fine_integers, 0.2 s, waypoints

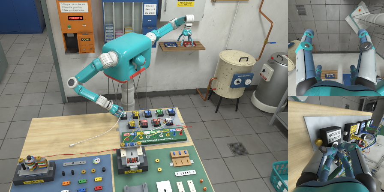R 239 -362 46, 52 50 -69, 84 -14 53, 2, tips 0 -3 120, 13 0 121, 0 12 121, -5 0 123. L 326 426 424, 0 0 -100, 0 -100 0, 126, tips 0 73 123, 73 0 123, 0 -73 123, -73 0 123. Base. Camera 1132 -1393 1267, -45 66 -60, 81 59 4
23932,-36182,4623,20185,20425,12227,152,0,-281,12033,1340,0,12086,0,1212,12104,-476,0,12304,32584,42637,42417,31414,1,10,12610,0,7271,12312,7278,0,12309,0,-7279,12309,-7278,0,12309,0,0,0

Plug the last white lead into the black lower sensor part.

23878,-36254,3262,20285,20477,12088,0,0,2408,9446,-2451,0,8393,0,-2582,8308,3604,0,7320,32702,42547,42400,31422,3,0,12610,0,7273,12311,7281,0,12308,0,-7279,12309,-7279,0,12309,-1,-8,9
